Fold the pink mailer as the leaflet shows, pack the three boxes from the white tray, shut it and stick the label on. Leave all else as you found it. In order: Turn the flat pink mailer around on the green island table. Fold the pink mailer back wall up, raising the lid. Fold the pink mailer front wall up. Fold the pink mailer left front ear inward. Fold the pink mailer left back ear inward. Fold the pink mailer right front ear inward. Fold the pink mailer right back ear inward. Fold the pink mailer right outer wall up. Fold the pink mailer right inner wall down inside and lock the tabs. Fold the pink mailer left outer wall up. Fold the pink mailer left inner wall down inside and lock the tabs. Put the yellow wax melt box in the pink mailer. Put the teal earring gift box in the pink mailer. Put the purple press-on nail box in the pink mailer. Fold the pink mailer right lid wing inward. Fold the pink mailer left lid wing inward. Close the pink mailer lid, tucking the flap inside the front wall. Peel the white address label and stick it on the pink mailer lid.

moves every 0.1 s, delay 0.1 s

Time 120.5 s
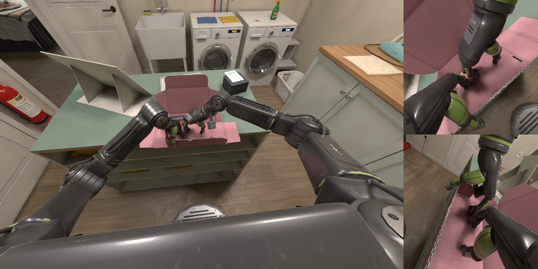C555 R493634348501600501402501518050t515514624i523581625m506578625r490541562l478540556e580585308 L471631335503596473489474404080t515502625i523406626m506408625r490460566l478461560e412604278 E494555

Rm500500501 Lm501492500
Li501496499m501491500
R503515497i501499501 L499509499t499499500m501490501
R503510497t500500501i501502501m500504501r500500501l501500501 L499511499i501496500m500489501
R504503497t500494501i501506501m500509501r500500502l500500502 L499513499
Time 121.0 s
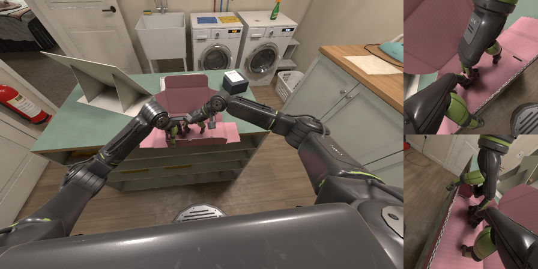C555 R493634348501600501402500518050t515515624i523581625m506578625r490541562l479540556e580585308 L471631335503596474490474404079t515501625i524406625m506408625r490460566l478461560e412605278 E494555

R504489497t500490500i501508500m500511500r500499503 L499514499i501495500m500487501
R505474497t500489500i501507500m500510500r500500502l500500502 L499515498t500499500i501494499m501486500
R509461498t500494500r500500502 Lt500499500i501492498m501485500
R513460496499502501500t500498500i500501500m500501500 Lt500500501i501491498m501484500
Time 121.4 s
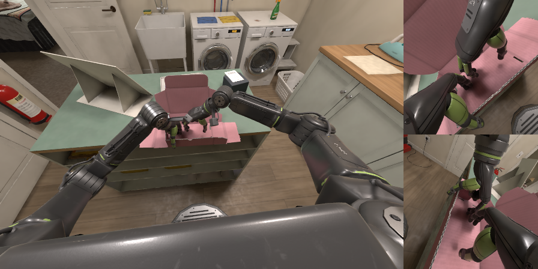C555 R496624346501600500402501518070t515504625i524589625m506590625r490540565l478540559e584581309 L471631335503597475489476404079t515501624i523407626m506408625r490460566l478461560e412605278 E494555

R515469494499506502500l500499501 Lt500501500i501491498m500483500
R515480493499509504500e523490492 Li501490498m500482500
R515491494499513506500e525496487 Lm500481501
R514498494498515506500 Li501490498m501480500
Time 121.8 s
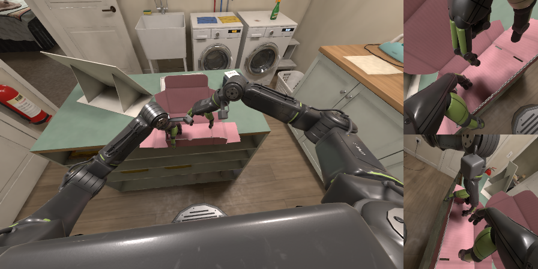C555 R503615342494600500406495534070t515504624i524589625m506589625r490540566l478539560e593577305 L471631335503597475489476404082t515503624i524404625m506408625r490460566l478461560e411605278 E494555

R513501493498516507500 Li501491499
R512501493499516507500 Lm501478500
R513501493499516507500 Li501493499
R513501493498516507500 Lm501477499
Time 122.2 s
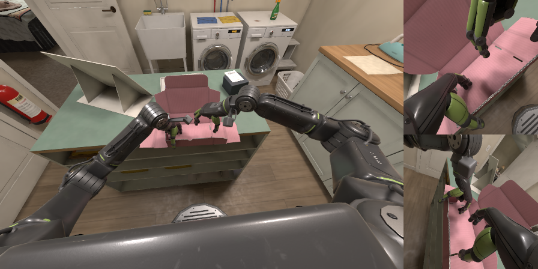C555 R507615339485599501416487553070t515504624i524589625m506589625r490540566l478539560e603579297 L471631335503597476490476403083t515503624i524402625m506407625r490460566l478461560e411605278 E494555

R513502493498516507500
R512502493498516507500 Li501495499
R512501493498516507500 Lt501499500i501496499m501476498
R512501493499516507500 Li501497499
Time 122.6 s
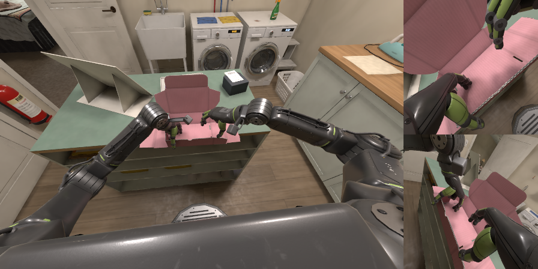C555 R513615335475597504433480572070t515504624i524589625m506589625r490540566l478539560e610582288 L471631335502597476490476403084t515503624i524401625m506407625r490460566l478461560e411605278 E494555

R512502493499516506500 Li501498499
R512502493498516506500 Lm501475498
R512502494498516507500 Li500499500
R512505495498515508500 Li501500500
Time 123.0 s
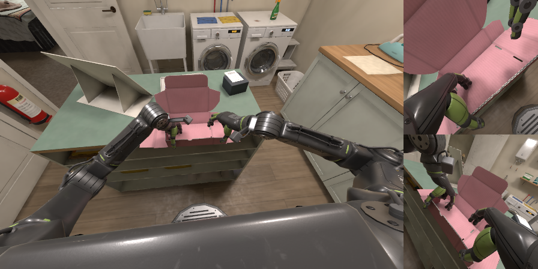C555 R518615331467594510455475586070t515504624i524589625m506589625r490540566l478539560e615584279 L471631335502597476490476403083t515502624i524401625m506407625r490460566l478461560e411605278 E494555

R511515498498513508500 Lt500500501i500501501m501474498
R510525502497511508500e506508480 Li500501500
R510534509497508507500e503509484 Li500502500
R508537514498505507500e500509488 Lt500499500m502473497
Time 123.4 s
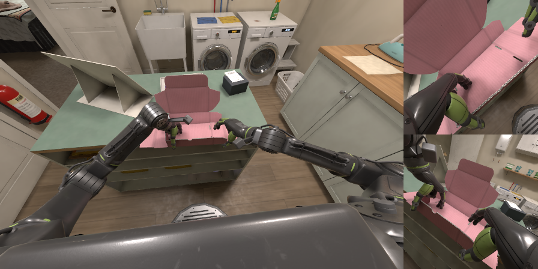C555 R523624332458590513473474592070t515504624i524589625m506589625r490540566l478539560e618587270 L471631335502597476490476403085t515504625i524401625m506407625r490460566l478461560e411605278 E494555

R507527520498503505500e497507496 Li500503501
R505515524 L499515499494501500500i500503501
R501504527500501501500 Lm502472497
R495498528 Lt500499500i500503501
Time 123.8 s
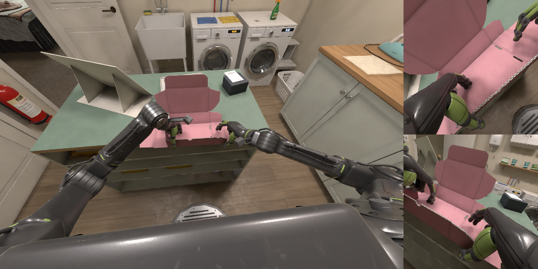C555 R525632342453587513477473594071t515504624i524589625m506589625r490540566l478539560e616590271 L471631335502597476490476403086t515503625i524403625m507403624r490460566l478461560e411605278 E494555

R489495526 Li500503501
R483493522 Li500501500
R477493517 Lm501482499
R474494511t502505500 Lm501484500
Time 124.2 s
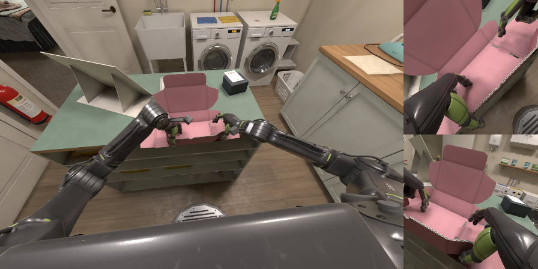C555 R519629349453587513477473594073t513501624i524589625m506589625r490540566l478539560e610592279 L471631335502597476490477403086t515502625i524405626m507398623r490460566l478461560e411605278 E494555

R473496504 Li500499500m501485501
R474497500t504504501 Lm501486501
R480498498499500500500t505504501 Lm501487501
R487500497 Lm501488501
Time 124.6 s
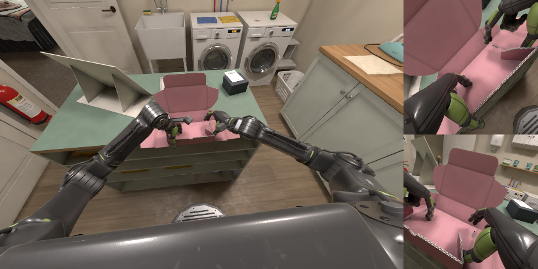C555 R508628350453587513477474594067t514507625i524589625m506589625r490540566l478539560e603597283 L471631335502597477489477403086t515503624i524404626m507399624r490460566l478461560e411605278 E494555

R494501498 Lm501489502
R498501500500500500500t503499500 Lm501489502
Rt503498500 Lm500490502
Rt502497500 Lm500490502
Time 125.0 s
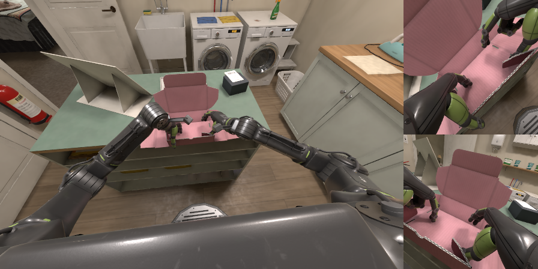C555 R507628349453587513477474594067t516508625i524589625m506589625r490540566l478539560e602598283 L471631335502597477489478403086t515503624i524404626m507400625r490460566l478461560e411605278 E494555

R500501502 Lm500491502
R505501506500499500500t501496499
R513500511 Lt499499500m501492502
R524498512499498500500t500497499e518479500
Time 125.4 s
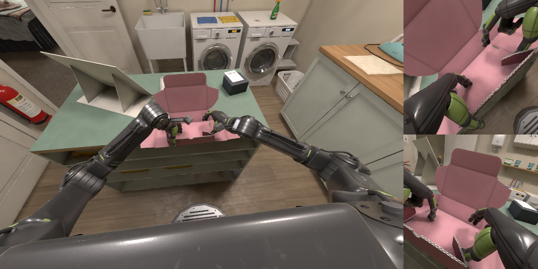C555 R512628352453587512475474593070t517504624i524589625m506589625r490540566l478539560e604596283 L471631335502597477489478403086t515503624i524404626m507401625r490460566l478461560e411605278 E494555

R535496511499497499500e525470498 Lm500493502
R541495507497497499500t498500500
R540496503494496499500 L498516494m500493502
R534499505491494498500 Lm500494502
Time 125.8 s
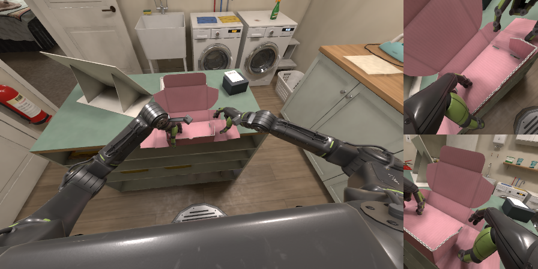C555 R527627353453588506471478593071t516504624i524589625m506589625r490540566l478539560e614582281 L471631336502597477489478403085t515503624i524404626m506401625r490460566l478461560e411605277 E494555

R529502510489492497500
R525505515487492497500 Lt500499500
R520506519486492497500 Lm500495502
R511505528487493497500 Lm500496502
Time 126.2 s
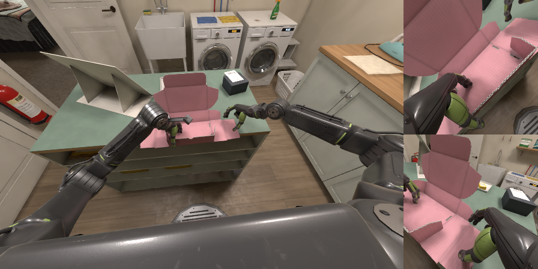C555 R539629358458589484460497592071t515504624i524589625m506589625r490540566l478539560e614575286 L471631336502597477489478403085t515502624i524404626m506401625r490460566l478461560e411605277 E494555

R501505536489496496500
R489506537491498496500
R479507531493499496500 Lm501497502
R474507513495500497500
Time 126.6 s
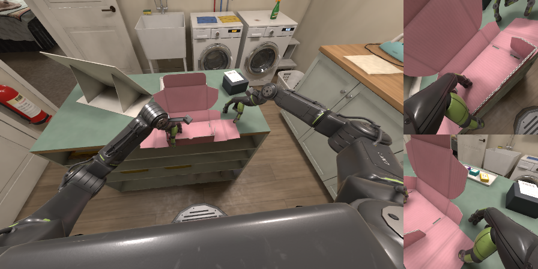C555 R535631373463587469456513589071t515504624i524589625m506589625r490540566l478539560e599577300 L471631335502597477489478403085t515503624i524404626m507402625r490460566l478461560e411605277 E494555

R475507495
R484504482
R492502473e516497489 Lm499496502
R496498470e520494487 Lm499497503
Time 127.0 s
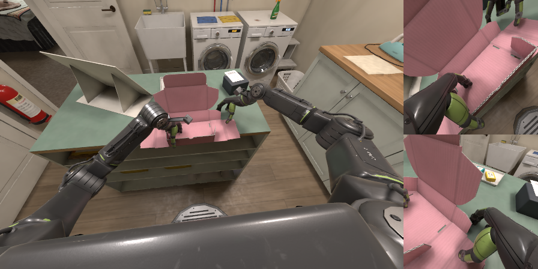C555 R529632367464588469456514589071t515504624i524589625m506589625r490540566l478539560e600577300 L471631336502597477489477403085t515503624i524404626m507402625r490460566l478461560e411605277 E494555

R496494471e518494488
R492489474500501500500
R487488478
R483493482503504500500 Lt501500501
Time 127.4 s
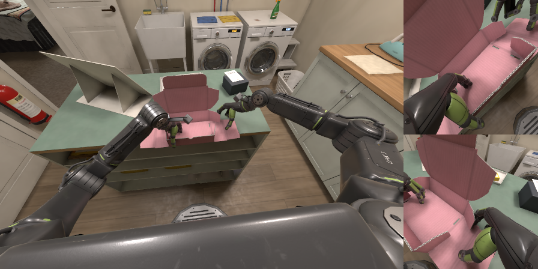C555 R525629355463588470458513590071t515504624i523590625m506589625r490540566l478539560e606575295 L471631336502597477489478403084t515503624i524404626m506403625r490460566l478461560e411605277 E494555

R481499487506507499500
R480506489507509499500i500498500 Lm500498503
R480510491508511499500
R478508493507512500500i501499500 Lt500498500
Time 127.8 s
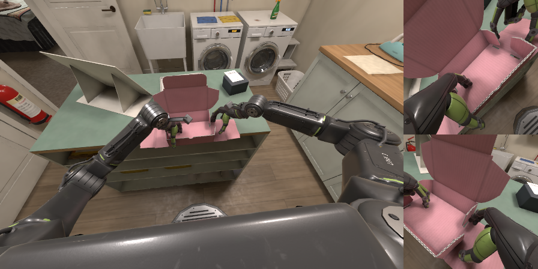C555 R518631352462591484470505595070t515504624i523588625m506589625r490540566l478539560e606578294 L471631336502597477489478403086t515504625i524404626m506402625r490460566l478461560e411605277 E494555

R476505495504511500500
R475503496502510500500
R475501497501509500500t501501501i501501501
R480499498500507500500e484508508 Lm500499503
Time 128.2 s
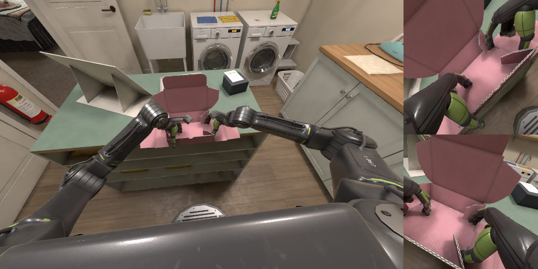C555 R508632350460591494485500599069t513505624i524588625m506589625r490540566l478539560e599585296 L471631336502597477489478403085t515503625i524404626m506403625r490460566l478461560e411605277 E494555

R487499499500505500500t502500501i500502500 Lt500498499
R493499500t502499500
Ri500503500 Lm499499502
Rt501504500i499500500m500497500r500500499l501500499
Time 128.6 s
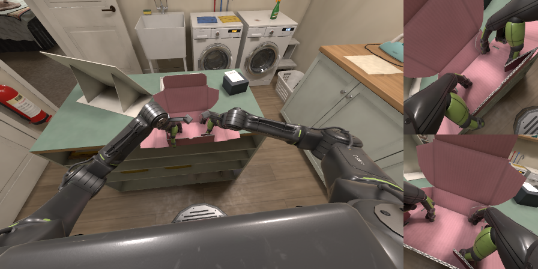C555 R505632350460591496490500599069t515505625i524589626m506589625r490540566l478539560e596586297 L471631336502597477489478403083t515501624i524404626m506403625r490460566l478461560e411605277 E494555

Rt501508500i500498500m500496500r500500497l501500497 Lt499500500m499499502
Rt500506500 Lt499501501
Rt500502500i500498500m500499500r500500497
R499500499t500498500m500501500r500500497l500500498 Lm500500503
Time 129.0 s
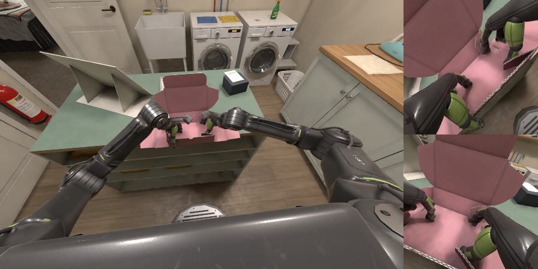C555 R505632350460591496490500599059t515512625i524587626m506586625r490540563l479539557e596586297 L471631336502597477489478403085t515503624i524404626m506403625r490460566l478461560e411605277 E494555

R499500498t500496500i500501500m500502500r500501498l500501498
R499500498t500495500m500502500l500501499
Rm500502500r500501501l500501501
Rt500496500i500502500l500500502 Lt500498500m499501503
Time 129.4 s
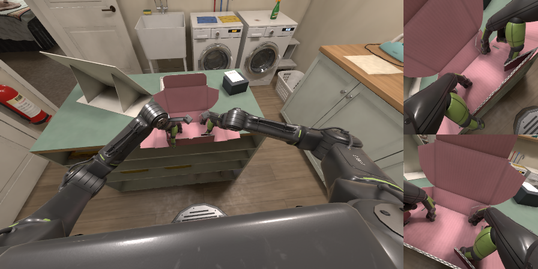C555 R505632349460591496490500599064t515508625i523587626m506588625r491541562l479540556e597586297 L471631336502597477489477403086t515504624i524404626m506403625r490460566l478461560e411605277 E494555

Rr499500502 Lt500497500
hold
Rr500499502l500499501
R500499500
R506499501500498500500
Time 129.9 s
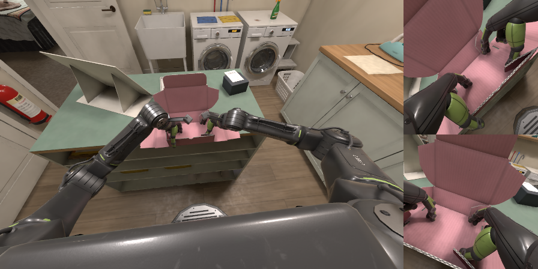C555 R505632349460591496490500599066t515507625i523588626m506588625r490540564l478539557e597586297 L471631336502597477489478403084t515502624i524404626m506403625r490460566l478461560e411605277 E494555

R514499502500494500500l501500501 Lt500499501m500501503
R524499503501490499500
R531497503502487499500 Lm500502503
R532493501504486499500
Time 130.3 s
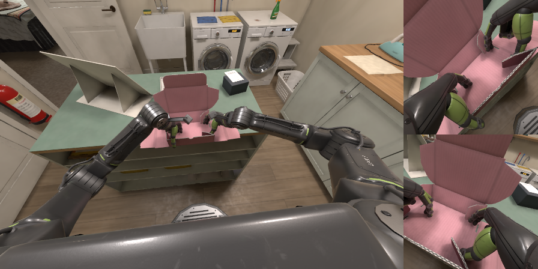C555 R515632350461592492476499597067t515506625i523588626m506588625r490540564l479539558e605580293 L471631336502597477489478403085t515503625i524404626m506403625r490460566l478461560e411605277 E494555

R529489499506485499500t500498500m500501500r500500502l500500501
R525487496508485498500
R523487494509486498500
R522490489511487499500
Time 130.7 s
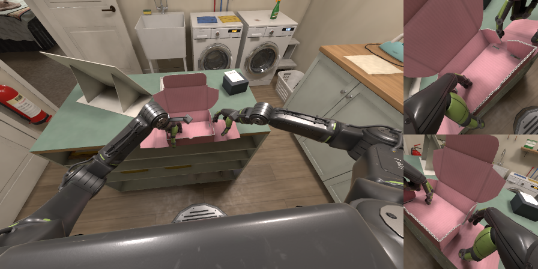C555 R525628349465593493458491590069t515505625i523589626m506589625r490540566l479539559e614572287 L471631336502597477489477403085t515503625i524404626m506403625r490460566l478461560e411605277 E494555

R521495485512489500500
R520502479513490501500 Lt501498500
R520506475514491502500
R519508473515492502500
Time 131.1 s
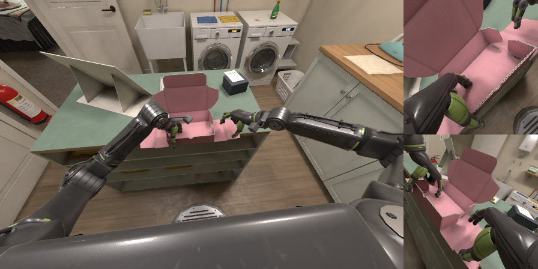C555 R535626342464593505444474579069t515505625i523589626m506589625r490540566l479539559e623567275 L471631336502597477489477403084t515502625i524404626m506403625r490460566l478461560e411605277 E494555

R519508473515493503500
R519508473515493503500
R519509473515492503500
R516511475514492504500 Lm499502504
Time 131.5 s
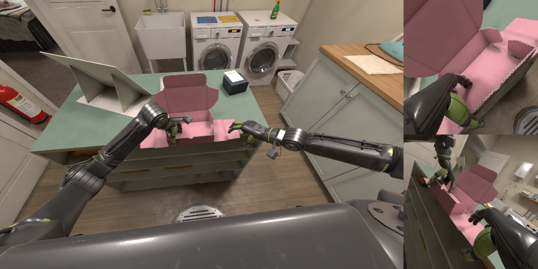C555 R544630331460589523437455563069t515505625i523589626m506589625r490540566l479539559e629563262 L471631336502597477489477403083t515502625i524404626m506403625r490460566l478461560e411605277 E494555

R514514477513493505500
R509524483512493507500 Lt500500499
R502534489511493509500 Lm499503503
R496542494509493512500 Lt499501500
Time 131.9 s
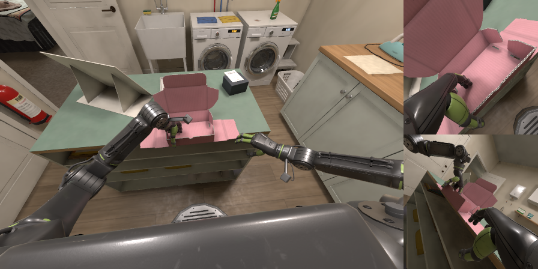C555 R549638323449579534436439546069t515505625i523589626m506589625r490540566l479539559e628567261 L471631336502597477489478403083t516501624i524404626m506403626r490460566l478461560e411605278 E494555

R492547498508493513500e479546521 Lt499501500
R489546502507493512500e472549523 Lm500504502
R487540507507494511500e468547521
R483529514505496508500
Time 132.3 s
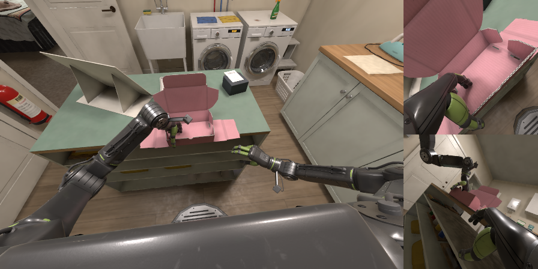C555 R545657322432563537445423531069t515505625i523589626m506589625r490540566l479539559e617588270 L471631336502597477489478403085t515503624i524404626m506403626r490460566l478461560e410605277 E494555

R480517522502498504500 Lm500503502
R483507523501499501500 Lt499499501
R488501518
R494499510
